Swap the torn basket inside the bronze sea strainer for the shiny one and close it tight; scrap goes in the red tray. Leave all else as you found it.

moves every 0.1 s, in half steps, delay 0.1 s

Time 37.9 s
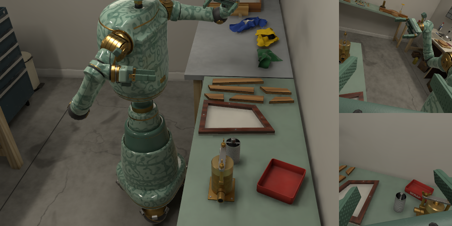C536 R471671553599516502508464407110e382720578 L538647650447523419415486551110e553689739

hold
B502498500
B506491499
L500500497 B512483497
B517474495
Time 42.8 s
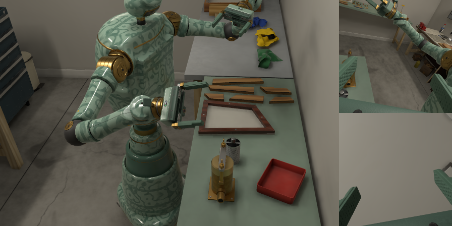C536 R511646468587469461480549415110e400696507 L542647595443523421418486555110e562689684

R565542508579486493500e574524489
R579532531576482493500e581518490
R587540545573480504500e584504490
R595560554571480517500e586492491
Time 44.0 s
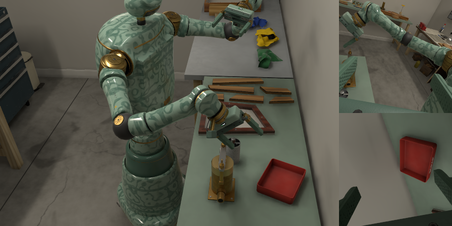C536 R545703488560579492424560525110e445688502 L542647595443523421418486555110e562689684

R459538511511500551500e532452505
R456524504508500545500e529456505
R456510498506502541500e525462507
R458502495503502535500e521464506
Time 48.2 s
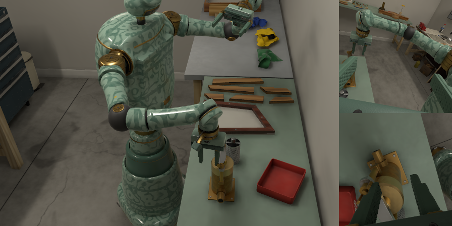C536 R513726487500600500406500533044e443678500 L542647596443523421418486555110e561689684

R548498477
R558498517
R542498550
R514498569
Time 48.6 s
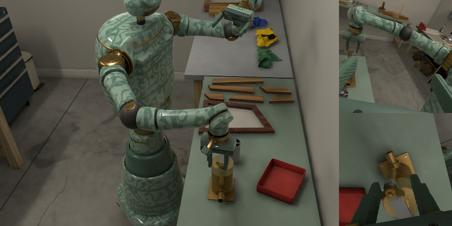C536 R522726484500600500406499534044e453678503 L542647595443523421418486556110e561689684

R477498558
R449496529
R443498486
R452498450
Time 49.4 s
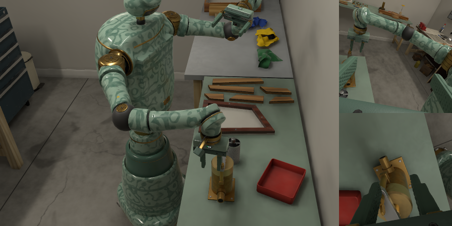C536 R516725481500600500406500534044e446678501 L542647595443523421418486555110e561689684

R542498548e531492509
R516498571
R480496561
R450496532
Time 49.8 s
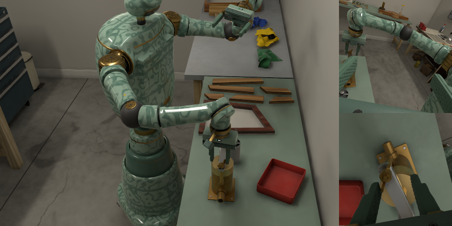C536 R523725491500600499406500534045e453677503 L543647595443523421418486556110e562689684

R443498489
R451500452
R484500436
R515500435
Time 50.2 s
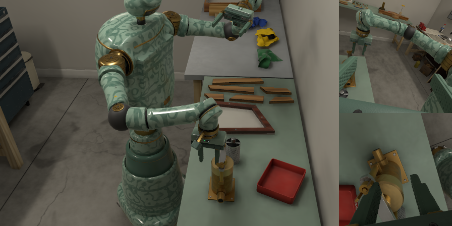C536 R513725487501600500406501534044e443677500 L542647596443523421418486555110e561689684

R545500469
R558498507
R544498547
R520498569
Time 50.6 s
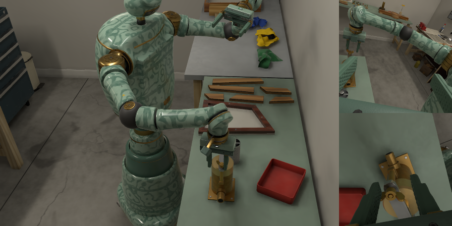C536 R522725483500600500406500534044e452677503 L542647595443523421418486555110e562689684

R484496563
R453496537
R444498494
R449500455
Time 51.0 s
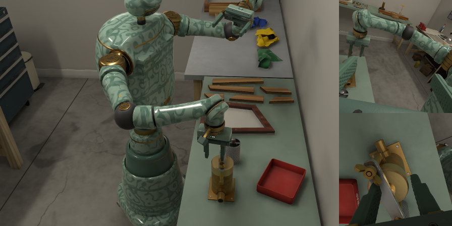C536 R518725494501600499406501534045e448677502 L543647595443523421418486556110e562689684

R479500436
R512500433
R544500466
R558498504
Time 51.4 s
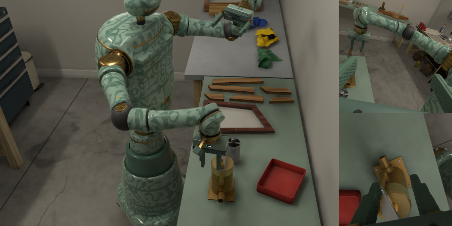C536 R516725481500600500406500534044e446678501 L542647595443523421418486555110e561689684

R542498543
R516496561
R500498546
R498498519
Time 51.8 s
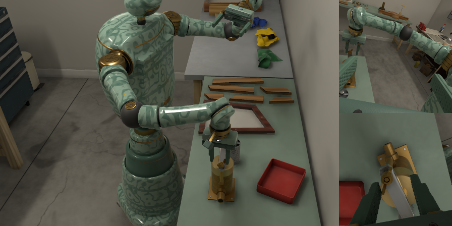C536 R523725489500600500406500534044e453677503 L543647595443523421418486556110e562689684

hold
hold
hold
hold
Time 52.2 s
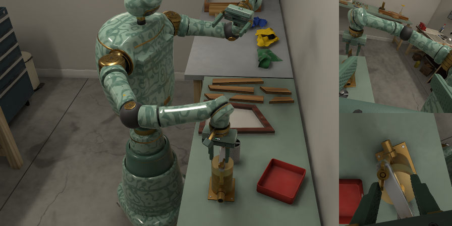C536 R523725491500600500406500534044e452677503 L543647595443523421418486556110e562689684

hold
R499498502
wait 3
R506504489500496500500
R514508478500494500500
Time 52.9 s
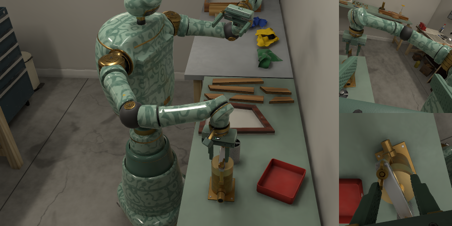C536 R523724491500600500406500534044e452677503 L542647595443523421418486556110e562689684

R511510476500494500500
R503508477500496500500
R498504486
hold
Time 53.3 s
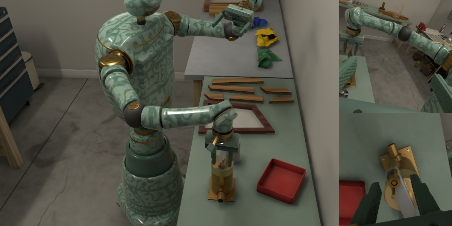C536 R525726486500600500405500530044e456678504 L543647595443523421418486555110e562689684

hold
hold
R498500499500498500460
R498500499500498500460
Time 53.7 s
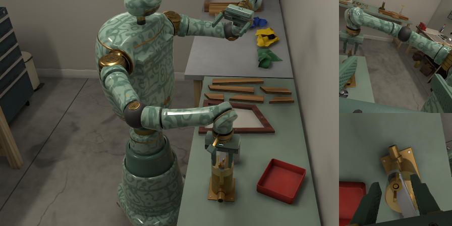C536 R525726486500600500405500530044e456679504 L543647595443523421418486555110e562689684

R499498502500500500467
hold
hold
hold
R500476500
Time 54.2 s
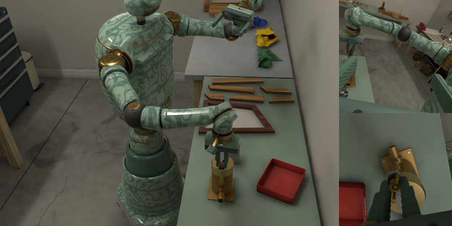C536 R525726485500600500404500530015e456679504 L542647595443523421418486556110e562689684

R500456500
R498452509500498500500
R495462519500496500500
R488486541500496500500
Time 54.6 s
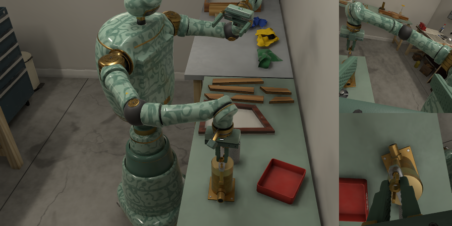C536 R525720486500600500404500529015e456675504 L542647595443523421418486556110e562689684

R480512565500494500500
R476534583500492500500
R475546594502490501500e476514492
R475554597502490501500
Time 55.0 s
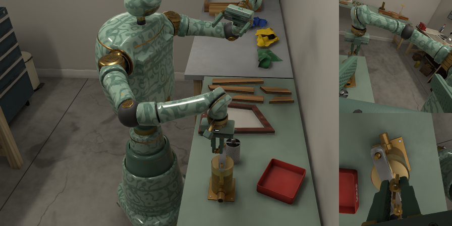C536 R522720496501600499403501526015e450676502 L542647595443523421418486556110e562689684

R475558594502490501500
R476562590502490501500
R477566588503492500500
R479574582503492500500
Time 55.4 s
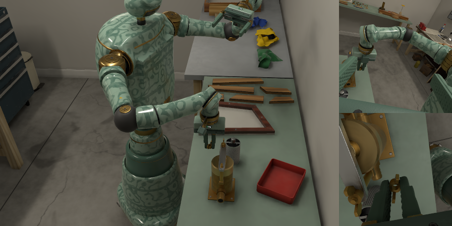C536 R517733518500600499402500517015e447681502 L542647595443523421418486556110e562689684

R482582572502490501500
R487592553500490500500
R490598535501492498500
R495596519501492498500
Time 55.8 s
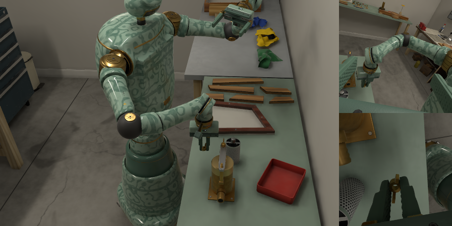C536 R514751533499600500401499511015e449690504 L542647595443523421418486556110e562689684

R498586509501492498500
R500564503
R500540500
R498518499498500499500
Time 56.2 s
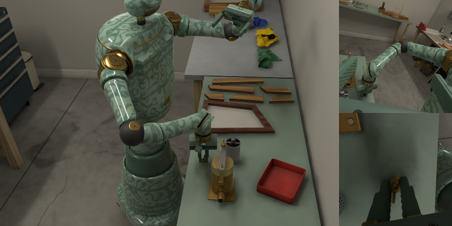C536 R513770536500600501400500506015e449701507 L542647595443523421418486555110e562689684

hold
hold
hold
R500500500500500500529
hold
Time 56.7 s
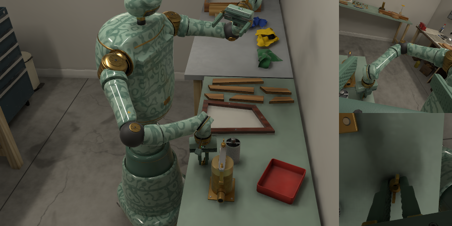C536 R513772536500600500400500505015e449702507 L542647595443523421418486555110e562689684

hold
hold
hold
hold
R498476499500502500500
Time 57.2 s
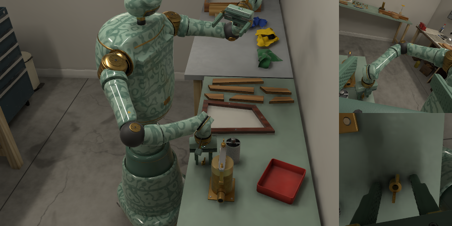C536 R513772536500600500400500505044e449702507 L542647595443523421418486555110e562689684

R500448497
R501422493500504500500
R501408486500504500500
R504404475500504500500
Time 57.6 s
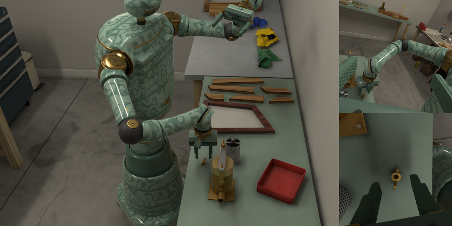C536 R513760535500600500400500508044e448697505 L542647595443523421418486556110e562689684

R508404463499504502500
R510408457499504502500
R512410451500506500500
R512412449
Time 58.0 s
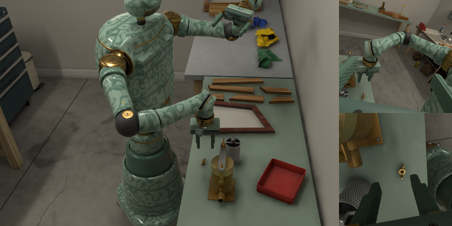C536 R515742528500600499401500511044e447686502 L542647595443523421418486556110e562689684

R511416447502504501500
R511426450499504502500
R510442457499504502500
R507472472
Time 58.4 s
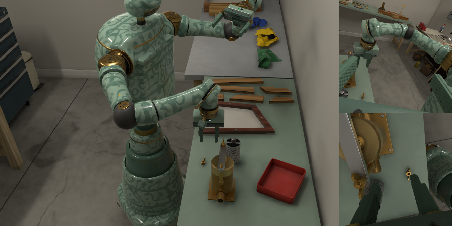C536 R518723516500600500401500514044e447676501 L542647595443523421418486555110e562689684

R504504485500502500500
R501524493
R500530497
R500520500
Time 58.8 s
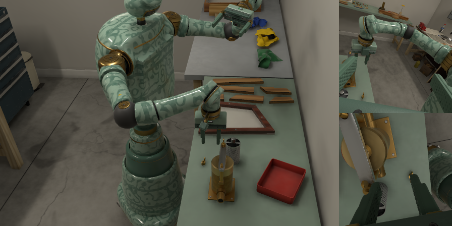C536 R518724512500600500401500516044e448676501 L542647595443523421418486555110e562689684

hold
hold
hold
R513500477
R529500459
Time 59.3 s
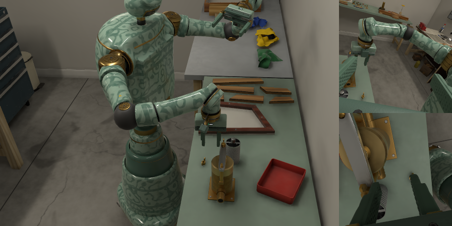C536 R518726512500600500401500516044e448677501 L542647595443523421418486555110e562689684

R545498482
R549498515
R535498550
R511498567
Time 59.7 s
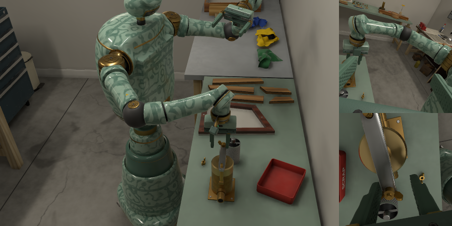C536 R527726510499600500401499516043e455677504 L542647595443523421418486555110e562689684

R478498561
R451496533
R446498491
R456498456
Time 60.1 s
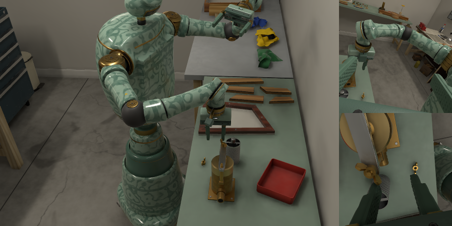C536 R522725520500600500401500516044e454677503 L543647595443523421418486556110e562689684

R484500436
R514500437
R541500464
R554498499
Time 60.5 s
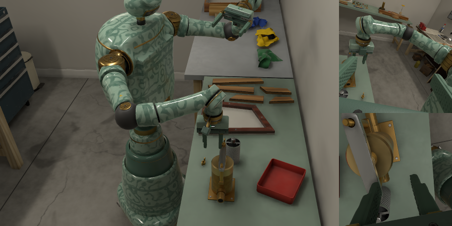C536 R521725508500600501401500516043e449677502 L542647595443523421418486555110e562689684

R545498537
R525498562
R490498565
R461498550
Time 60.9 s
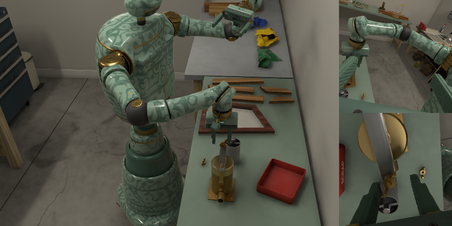C536 R528725516499600500401499516044e457677505 L543647595443523421418486556110e562689684

R447498509
R448498472
R470498444
R499500433
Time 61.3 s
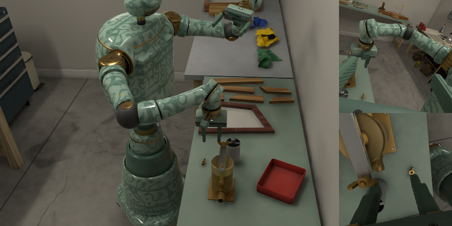C536 R520725517500600500401500516044e449677502 L543647595443523421418486556110e562689684

R529500449
R552500479
R551498522
R538498552
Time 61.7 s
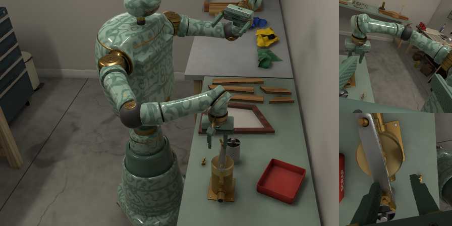C536 R525725508499600501401499516043e453677503 L542647595443523421418486555110e562689684

R505498565
R475498562
R452496529
R443498491
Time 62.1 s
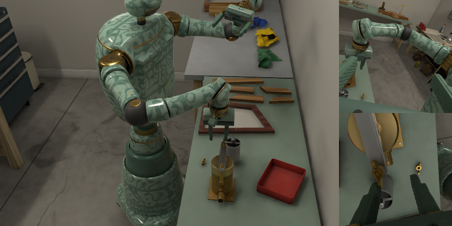C536 R525725520500600499401500516044e456676504 L543647595443523421418486556110e562689684

R459498455
R483500434
R517500439
R544500463
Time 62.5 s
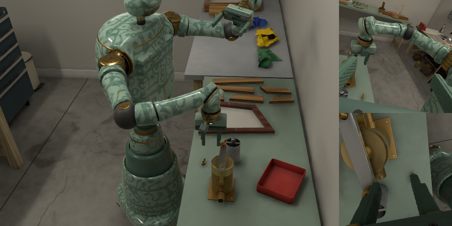C536 R519725510500600500401500516043e448677501 L542647595443523421418486555110e562689684

R553498503
R546498538
R519498563
R492498569
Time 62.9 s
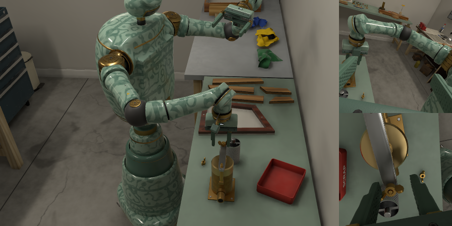C536 R527725511499600500401499516043e456677505 L542647595443523421418486556110e562689684

R462496546
R444498510
R451498469
R470498441
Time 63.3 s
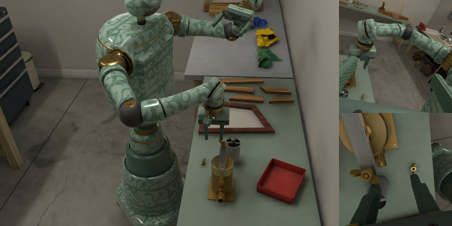C536 R521725519500600500401500516044e452676503 L543647595443523421418486556110e562689684

R504498437
R533500447
R551500484
R551500522
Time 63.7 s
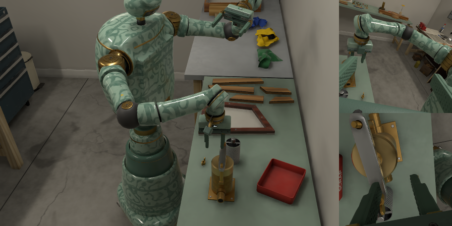C536 R523724507500600501401499516044e450677502 L542647595443523421418486555110e562689684

R527498554
R500496561
R491496541
hold
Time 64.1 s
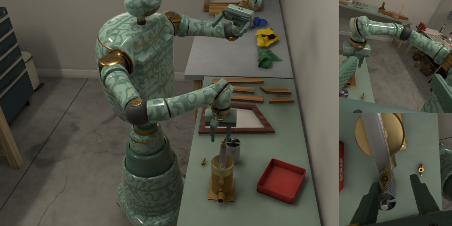C536 R527724517500600500401500516044e457676505 L542647595443523421418486556110e562689684

hold
hold
R509506492500492500500
R518510481500482500500
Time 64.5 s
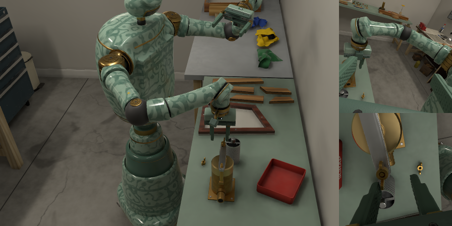C536 R527724518500600500401500516044e457676505 L543647595443523421418486556110e562689684

R517510475500482500500
R510508477500486500500
R503504487500490497500
R500500497500496497500
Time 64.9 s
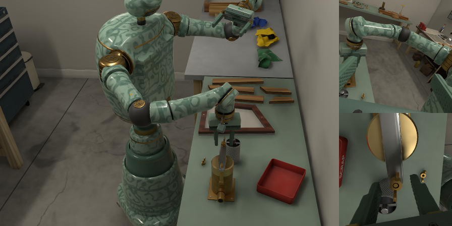C536 R530727513499600500400499503044e459678506 L543647595443523421418486555110e562689684

hold
R500500500
R500500500500500500460
R498498499500500500460
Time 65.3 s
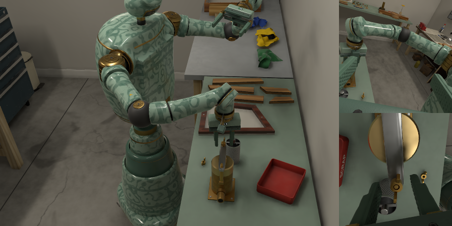C536 R531727513500600500400500502043e459679506 L543647595443523421418486555110e562689684

R497498500500500500470
hold
R502500501
hold
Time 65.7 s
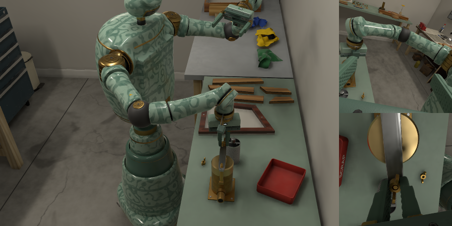C536 R530727513500600500400500502015e459679506 L542647595443523421418486555110e562689684

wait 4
R502476501
R502456501
R500460510
R496480522500496500500
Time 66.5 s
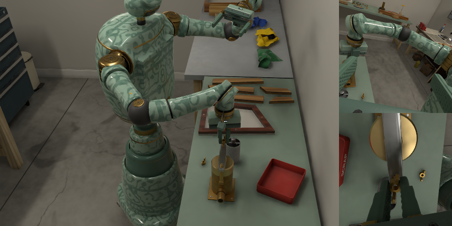C536 R530722513500600500400500502015e459676506 L542647595443523421418486555110e562689684

R494510543499494502500
R492538562500494500500
R491558577500492500500
R489568583502490501500
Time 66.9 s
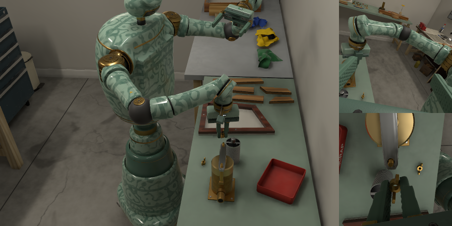C536 R530724521500600499400500499015e460677506 L542647595443523421418486556110e562689684

R489572585502490501500
R489576583501492498500
R491576579501492498500
R490578578501490498500
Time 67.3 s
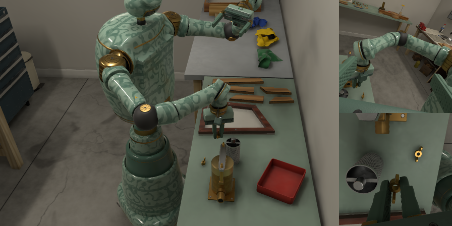C536 R528739539500600500400500492015e463686509 L543647595443523421418486556110e562689684

R492582572500490500500
R494586563500492500500
R496588545501492498500
R497582523501492498500
